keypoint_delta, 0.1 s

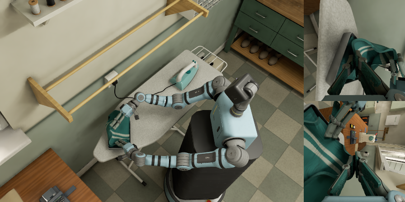R -112 1549 821, -63 38 -68, -23 -92 -30, 4. L -79 1644 753, -54 53 65, -31 -85 43, 3. Camera 2571, 6 84 54, 100 -7 0

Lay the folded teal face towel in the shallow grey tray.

R500500500501504502499496499 L499498500497491503503508494
